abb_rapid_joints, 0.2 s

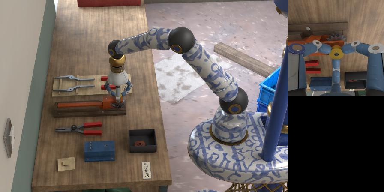R joints 8 35 -27 91 18 59 173, 507 -222 66, 0 1 -100, -84 54 1, 25, tips 0 -19 131, 17 11 131, -18 11 132. Torso joints 503. Base. Camera 545 1408 1375, -7 -78 -62, -100 8 1
MoveAbsJ [7.8,35.1,-26.8,91.3,18.4,58.5,172.6], vmax, fine, tool0;
g_MoveTo 24.8;
Set_thumb [0.0,-19.4,130.9];
Set_index [17.4,11.4,131.2];
Set_middle [-18.0,10.8,131.7];
Set_torso [503.4];
Set_base [0.0,0.0,0.0];

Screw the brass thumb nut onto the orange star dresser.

MoveAbsJ [4.5,35.9,-31.5,91.4,21.4,59.1,171.5], vmax, fine, tool0;
g_MoveTo 26.4;
Set_thumb [0.0,-21.0,130.9];
Set_index [18.5,11.9,131.2];
Set_middle [-19.1,10.8,131.7];
Set_torso [501.8];
Set_base [-0.2,0.2,0.0];
